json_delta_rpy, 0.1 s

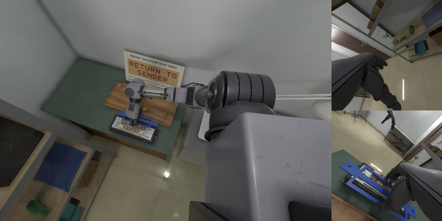R 377 -365 895, 0 1 -100, 21 98 1, 67, tips 15 4 125, 24 86 126, 5 86 125, -12 41 58, -27 38 53. L 276 281 933, -1 34 -94, -92 -37 -13, 96, tips 15 12 123, 26 -105 124, 5 -106 125, -16 -106 122, -40 -102 103. Base. Head -83 66. Camera 167 -59 1751, 5 -40 -91, -99 -12 0

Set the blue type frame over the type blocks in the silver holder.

{"right": {"position": {"x": 8.7, "y": 11.7, "z": -3.0}, "grip": 0.55, "little": {"little_x": -0.2, "little_y": 0.7, "little_z": -1.7}}}
